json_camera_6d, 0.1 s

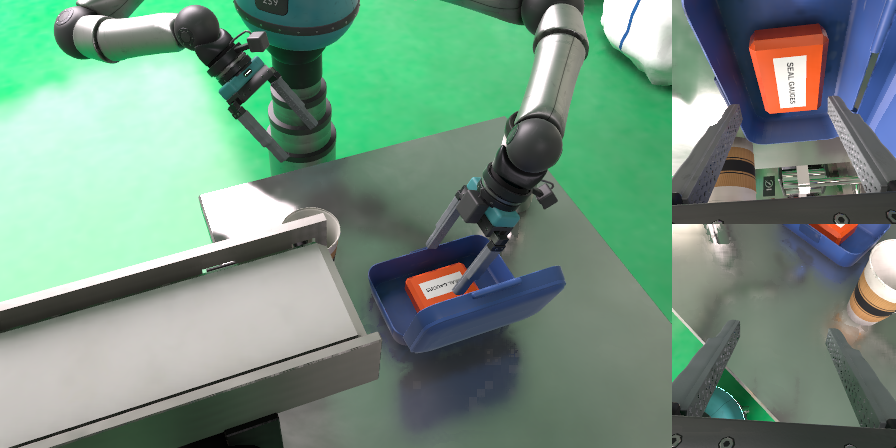R -66 -142 1110, 65 71 26, -50 67 -56, 80. L 166 59 1009, -39 70 59, 34 71 -61, 80. Camera 883, 0 -65 -76
{"right": {"position": [-0.066, -0.142, 1.110], "rotation": [0.571, -0.234, -0.787, -0.496, 0.665, -0.558], "gripper": 0.080}, "left": {"position": [0.166, 0.059, 1.009], "rotation": [0.854, 0.038, 0.520, 0.342, 0.711, -0.614], "gripper": 0.080}}

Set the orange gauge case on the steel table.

{"right": {"position": [-0.066, -0.142, 1.110], "rotation": [0.571, -0.234, -0.787, -0.496, 0.665, -0.558], "gripper": 0.080}, "left": {"position": [0.165, 0.060, 1.009], "rotation": [0.853, 0.037, 0.520, 0.343, 0.711, -0.613], "gripper": 0.080}}
